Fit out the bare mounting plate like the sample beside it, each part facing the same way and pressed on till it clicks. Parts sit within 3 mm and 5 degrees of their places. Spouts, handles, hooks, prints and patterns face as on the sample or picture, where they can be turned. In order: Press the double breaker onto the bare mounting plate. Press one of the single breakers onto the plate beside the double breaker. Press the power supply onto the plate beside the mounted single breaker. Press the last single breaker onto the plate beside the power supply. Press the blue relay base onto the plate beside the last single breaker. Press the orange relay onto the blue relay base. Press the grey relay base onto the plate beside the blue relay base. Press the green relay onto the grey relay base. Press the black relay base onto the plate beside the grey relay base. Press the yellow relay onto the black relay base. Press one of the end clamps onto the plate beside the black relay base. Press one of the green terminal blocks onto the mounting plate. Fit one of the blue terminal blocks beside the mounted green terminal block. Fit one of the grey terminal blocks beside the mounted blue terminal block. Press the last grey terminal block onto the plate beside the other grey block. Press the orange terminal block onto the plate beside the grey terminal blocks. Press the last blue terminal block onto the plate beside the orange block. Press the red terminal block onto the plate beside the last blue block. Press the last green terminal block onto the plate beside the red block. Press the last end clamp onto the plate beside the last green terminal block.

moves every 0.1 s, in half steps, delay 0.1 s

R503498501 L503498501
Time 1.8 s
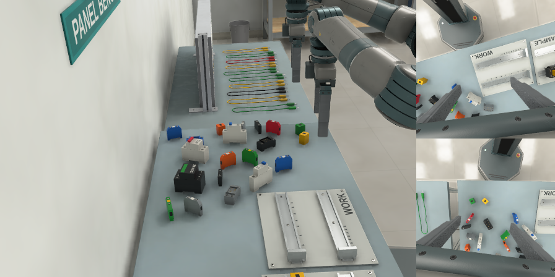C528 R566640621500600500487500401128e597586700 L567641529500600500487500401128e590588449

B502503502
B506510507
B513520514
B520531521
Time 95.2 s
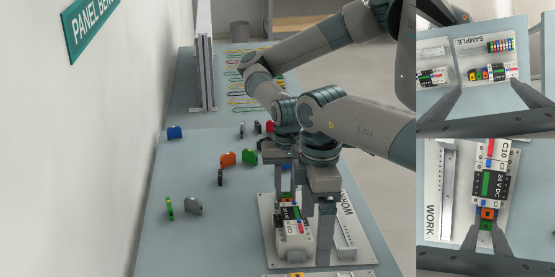C528 R544693518500600500400500501028e532627602 L543649424500600500500500400128e592572356

R499524504
R499510504
R499506504
hold
R501506504500500500500
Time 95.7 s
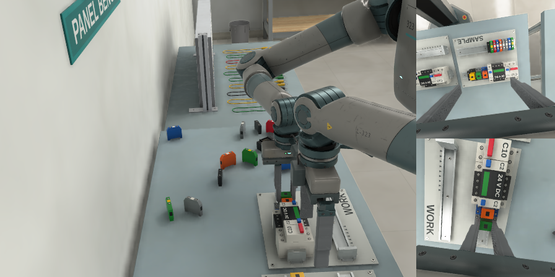C528 R544693518500600500400500501028e532627602 L542649424500600500500500400128e592572356

hold
hold
hold
R499504503500500500540
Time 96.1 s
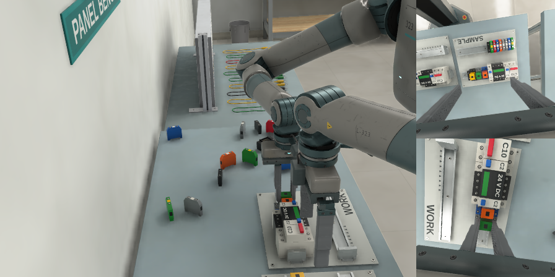C528 R544693518500600500400500501028e532627602 L542649424500600500500500400128e592572356

R499502503500500500540
R501496502500500500533
R503490503
R504490511500498500500
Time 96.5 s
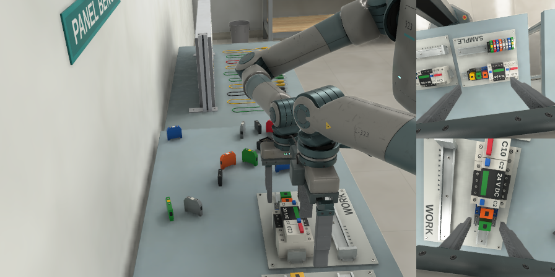C528 R543693518500600501400500501076e532627602 L542649424500600500500500400128e592572356

R502490527500496500500
R500488565500490500500
R498484608500484500500
R496482646500478500500e547440649
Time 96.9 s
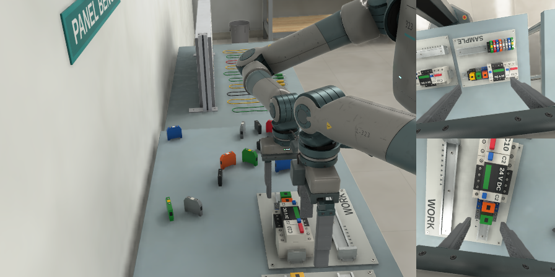C528 R543692523500600501400500497076e532625605 L542649424500600500500500400128e592572356

R497484669500474500500e566428670
R498486679500472500500e586422674
R498490681499472498500e604418671
R498490681499470498500e617412658
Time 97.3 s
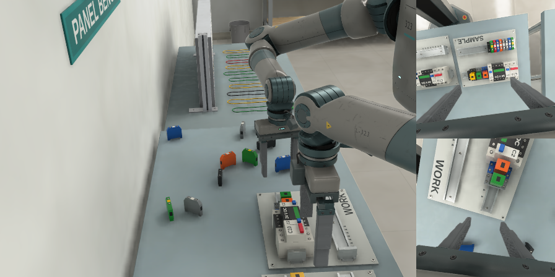C528 R542689553500600500402500481076e546612637 L542648424500600500500500400128e592572356

R498492679500470500500
R498494681500470500500
R498496681502472499500
R496500681502472499500
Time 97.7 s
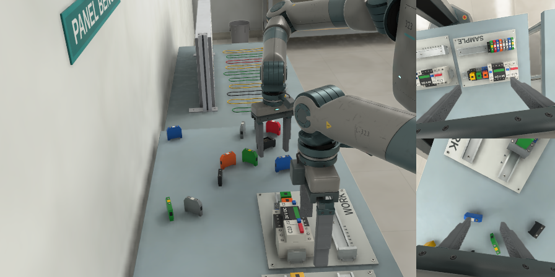C528 R542688582500600500406500466076e568598660 L542648424500600500500500400128e592572356

R496504680502472499500
R496512667501474502500
R498522647501476502500
R500528607501482502500
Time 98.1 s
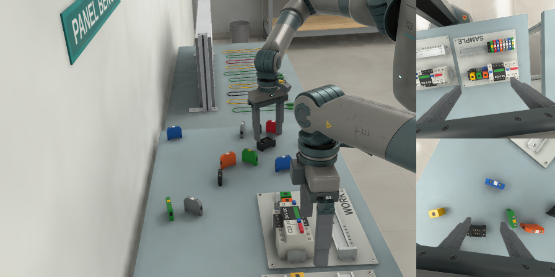C528 R541690609500600500412500452076e588586670 L542648424500600500500500400128e592572356

R500530565
R501520529
R499510511502498499500
hold
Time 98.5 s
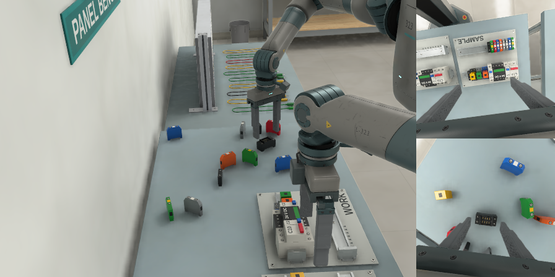C528 R541694618500600500415500448076e592584672 L542649424500600500500500400128e592572356

hold
R504498499
hold
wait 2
R503498497
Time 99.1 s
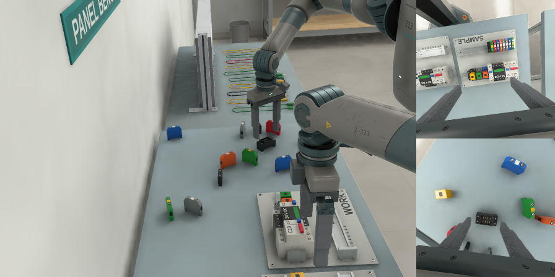C528 R541694618500600500415501448076e592585672 L542649424500600500500500400128e592572356

hold
R503498497
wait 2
R501512497
R501528497498498501500
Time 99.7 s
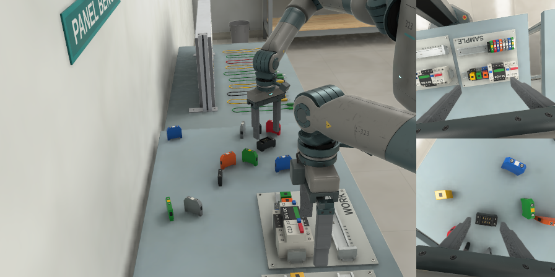C528 R541694618500600500415501448076e592585672 L542649424500600500500500400128e592572356

R501544497
R501550497
R499544498
R502534499
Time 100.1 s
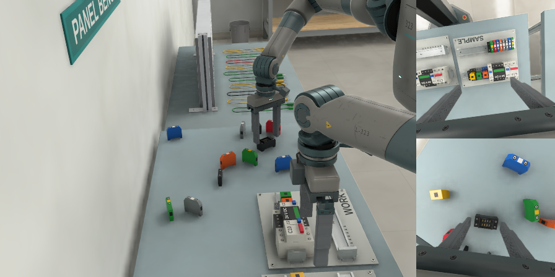C528 R541700617500600500415500447076e590587671 L542649424500600500500500400128e592572356

hold
R502508499
hold
hold
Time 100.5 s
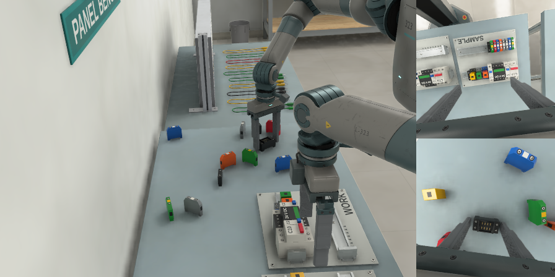C528 R541704617500600500415500447076e588589670 L542649424500600500500500400128e592572356

hold
R502498499501500502460
R502498499501500502460
R502498499500500500460
hold
